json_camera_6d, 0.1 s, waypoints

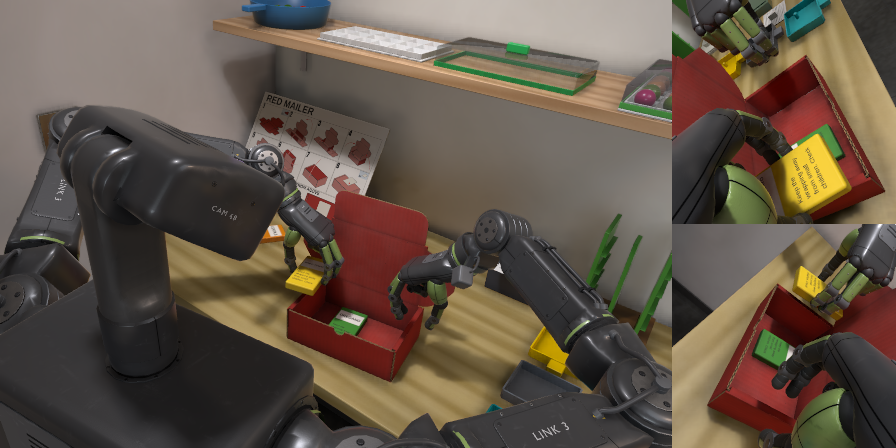R 135 157 916, -6 86 50, -84 -31 44, 36, tips 15 21 125, 24 72 125, 6 73 125, -10 40 66, -22 39 60. L -51 90 1020, -5 86 50, -93 -23 30, 52, tips 15 -15 124, 23 -82 125, 6 -82 125, -10 -42 56, -22 -41 51. Base. Camera 715, 6 -86 -50
{"right": {"position": [0.135, 0.157, 0.916], "rotation": [-0.535, 0.400, -0.745, -0.843, -0.311, 0.439], "gripper": 0.036, "thumb": [0.015, 0.021, 0.125], "index": [0.024, 0.072, 0.125], "middle": [0.006, 0.073, 0.125], "ring": [-0.010, 0.040, 0.066], "little": [-0.022, 0.039, 0.060]}, "left": {"position": [-0.051, 0.090, 1.020], "rotation": [-0.375, 0.451, -0.810, -0.926, -0.233, 0.299], "gripper": 0.052, "thumb": [0.015, -0.015, 0.124], "index": [0.023, -0.082, 0.125], "middle": [0.006, -0.082, 0.125], "ring": [-0.010, -0.042, 0.056], "little": [-0.022, -0.041, 0.051]}, "base": [0.000, 0.000, 0.000]}

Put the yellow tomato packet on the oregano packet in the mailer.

{"right": {"position": [0.136, 0.157, 0.916], "rotation": [-0.539, 0.398, -0.742, -0.841, -0.308, 0.445], "gripper": 0.037, "thumb": [0.015, 0.021, 0.124], "index": [0.024, 0.073, 0.126], "middle": [0.006, 0.073, 0.125], "ring": [-0.010, 0.040, 0.066], "little": [-0.021, 0.039, 0.060]}, "left": {"position": [0.009, 0.114, 0.995], "rotation": [-0.422, 0.439, -0.793, -0.905, -0.255, 0.340], "gripper": 0.038, "thumb": [0.016, -0.027, 0.123], "index": [0.023, -0.075, 0.125], "middle": [0.006, -0.076, 0.125], "ring": [-0.011, -0.042, 0.056], "little": [-0.021, -0.041, 0.051]}, "base": [-0.001, -0.001, 0.000]}
